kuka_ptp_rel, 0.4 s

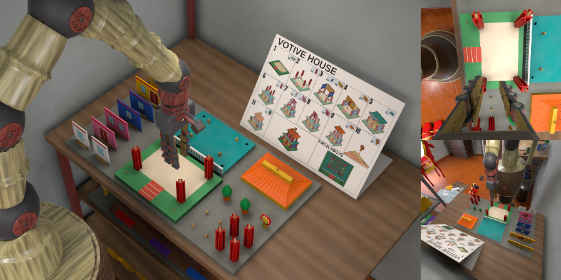R joints 3 8 35 105 0 31 -90, 499 -28 172, 0 0 -100, 100 -6 0, 33. Torso joints 254. Base. Camera -306 -777 1461, 52 41 -75, 62 -78 0

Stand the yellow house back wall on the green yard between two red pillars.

PTP_REL {A1 -7.96, A2 8.32, A3 -2.60, A4 -10.01, A5 -0.11, A6 4.21, A7 8.06}
GRIP(19.7)
